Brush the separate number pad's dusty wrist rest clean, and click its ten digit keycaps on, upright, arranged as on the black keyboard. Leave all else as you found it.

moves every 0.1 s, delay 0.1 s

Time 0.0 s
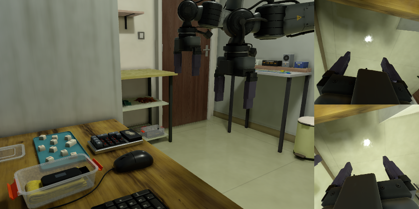C514 R526525467500600500447500585094e582472525 L553541411500600500447500585094e641476395

hold
B500499503
B501498511
B501496523
B501493534
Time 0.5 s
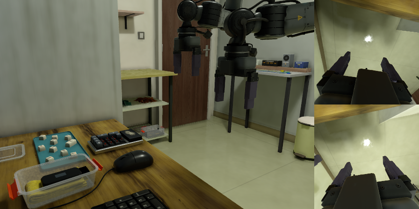C514 R525525465500600500446500584094e581472525 L553541410500600500445500584094e642476396

B502491544
B503490553
B504488561
B504487568
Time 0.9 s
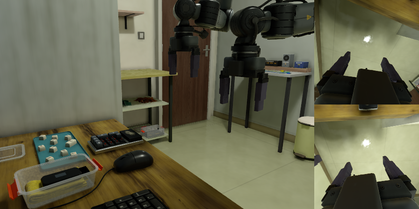C514 R521525454500600500434500575094e569472521 L557541404500600500434500575094e646476401

B504486573
B504486575
B504485576
B504485577
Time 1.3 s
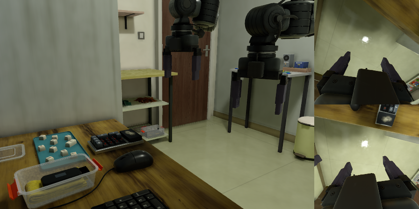C514 R518525435500600500419500559094e550472512 L564541394500600500419500558094e652476412

B504486575
B504487571
B504487566
B503488559
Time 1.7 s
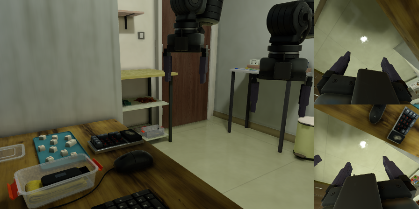C514 R520525416500600500408500539094e533472498 L574541387500600500408500539094e655476424

B503490551
B502492542
B502494531
B501496520
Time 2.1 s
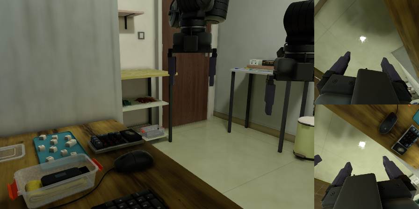C514 R523525404500600500403500525094e523472486 L580541383500600500403500525094e655476432

B500499509
hold
hold
hold
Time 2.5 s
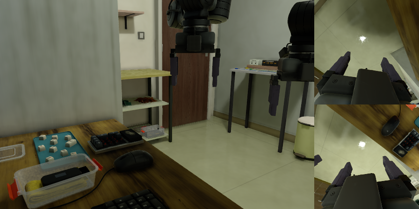C514 R524525402500600500403500522094e522472483 L582541383500600500402500522094e656476434

hold
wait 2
R500503500e500503500 L500503500
R500508500e500508500 L500508500e500508500
R500515500e499515500 L500515500e500515500
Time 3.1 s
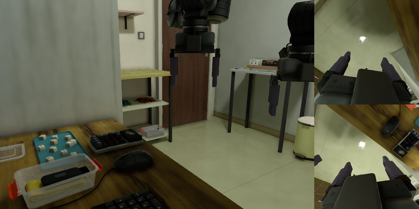C514 R523526402500600500403500522094e522472483 L582541383500600500402500522094e656476434

R500521500e501520500 L500521500e500520500
R500525500e506523500 L500525500e499521500
R500525500e506522500 L500524500e499520500
R500522500e502520500 L500521500e500520500
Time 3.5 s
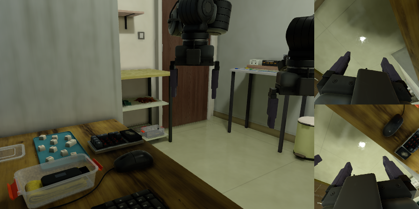C514 R523535402500600500403500522094e523480483 L582550383500600500402500522094e655484434

R500519500e499520500 L500520500e500520500
R500519500e499520500 L500520500e500520500
R500520500e499520500 L500520501e500520500
R500521500e501520500 L500520500e500520500
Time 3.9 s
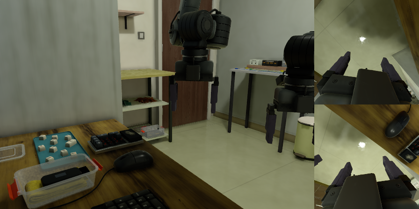C514 R523544402500600500403500522094e524489483 L582560383500600500402500522094e655493434

R500520500e500520500 L500520500e500520500
R500519500e499520501 L500519500e500520500
R500520500e499520500 L500520500e500520500
R500520500e499520500 L500520500e500520500
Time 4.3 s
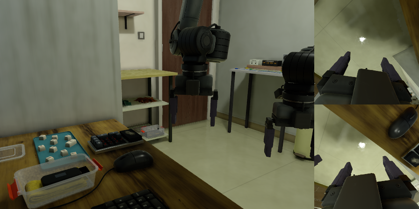C514 R524553402500600500403500522094e524498483 L582569383500600500402500522094e655502434

R500516500e495519500 L500516500e501520500
R500510500e491515501 L500510500e501517500
hold
hold
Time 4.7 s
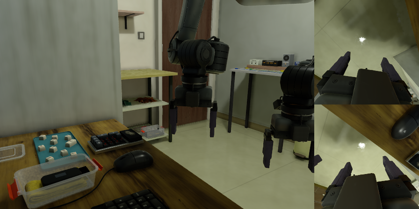C514 R524560402500600500403500522094e522506484 L582575383500600500402500522094e655510434

hold
hold
hold
hold
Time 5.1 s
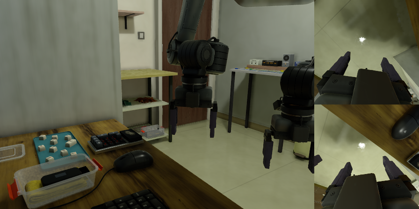C514 R524560402500600500403500522094e522506483 L582576383500600500402500522094e655510434

Re510501505
Re518501509 L500500500
Re519501510
Re518501509
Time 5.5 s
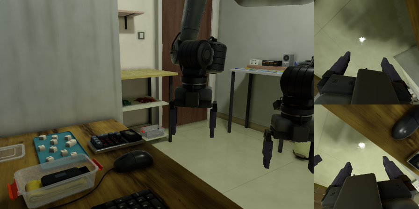C514 R524560402500600500403500522094e525506485 L582575383500600500402500522094e655510434

Re518500508
Re518499506
R499500499e516500504
R495500493500501500500e512502496
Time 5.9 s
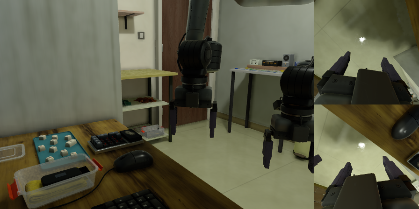C514 R523560402500600500403500522094e533507489 L582575383500600500402500522094e655510434

R490500486500503500500
R482499473500505500500
R475499464500506500500
R472499459500507500500
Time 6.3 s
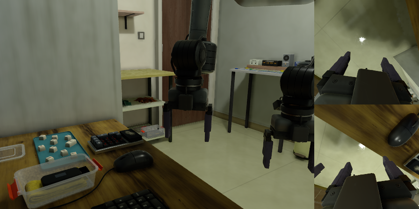C514 R518560394500600500404500528094e536508482 L582576383500600500402500522094e655510434

R472499459500508500500
R472499458499508500500
R471499458499508501500
R471499458500508501500
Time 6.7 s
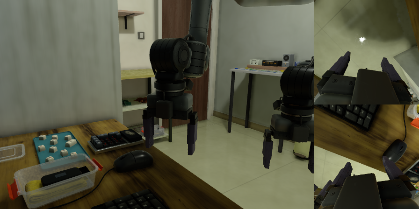C514 R505560375501600500408501539094e533510462 L582576383500600500402500522094e655510434

R471499459500507500500
R471499459500507500500
R472499459500508500500
R472499459499508501500
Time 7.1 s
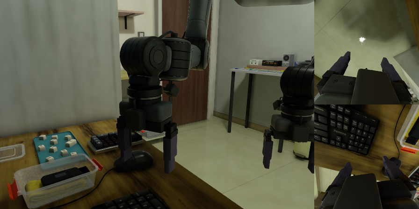C514 R492560357501600501413500549094e528506441 L582576383500600500402500522094e655510434

R473499461499507501500
R480499471500505500500
R487499482500503500500
R494501492
